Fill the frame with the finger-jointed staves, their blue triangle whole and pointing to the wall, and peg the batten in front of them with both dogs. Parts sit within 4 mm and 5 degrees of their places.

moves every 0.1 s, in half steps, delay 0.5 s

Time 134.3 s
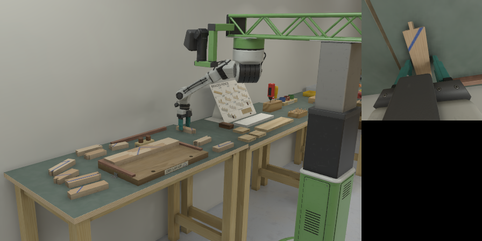C516 R508669811500600500432500426056e565567764

hold
hold
R501498498500500500460
R500498500500500500460
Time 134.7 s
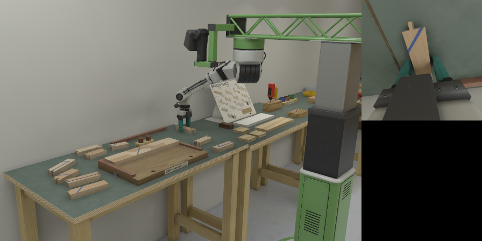C516 R508669811501600500432501426056e565567764

R500498500
hold
hold
hold
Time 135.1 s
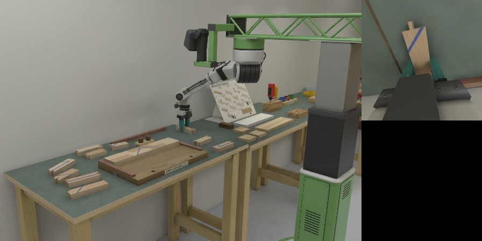C516 R508669811500600500432500426041e565567764

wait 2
R500478500
R500454500
R500430496e519448507
R498420487e522434506
R497428466500506500500e523434504
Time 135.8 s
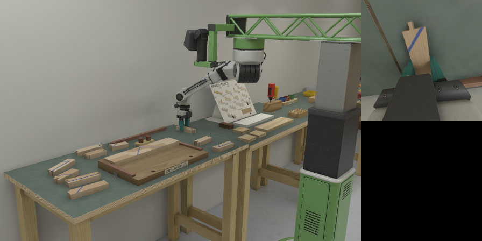C516 R508669811500600500432500426041e565567764

R495450440500514500500e527442502
R492472410498526499500e520444498
R489486390498538499500
R488494377498548499500
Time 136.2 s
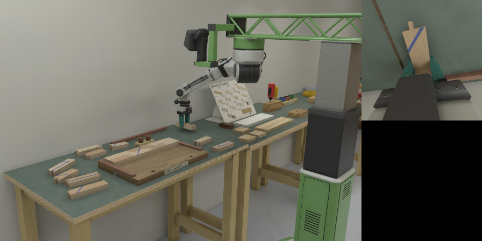C516 R508658810500600500432500426041e569557765

R489496376499554502500
R489500376499558502500e491470495
R490500377498562499500e484478495
R488498376498564499500e477488496
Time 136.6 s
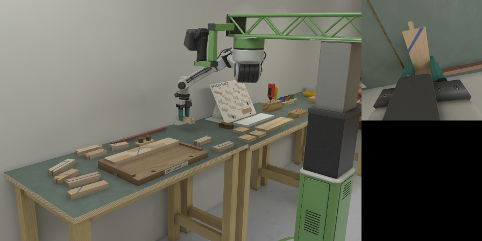C516 R506649795500600501423501437041e574545765

R488498376498564499500e476500498
R488500376500564500500e470512499
R487500375500564500500e469522501
R487498377498562499500e463530500
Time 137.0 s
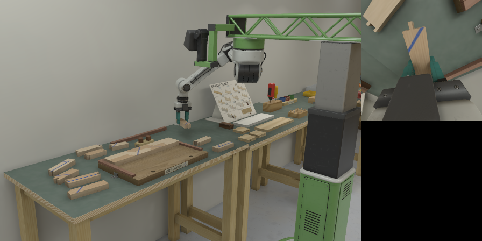C516 R504649769500600501404500472041e572538764

R487500377497558501500e455538497
R488502380500552500500e446544494
R490506386500546500500e444548493
R490512404498534499500
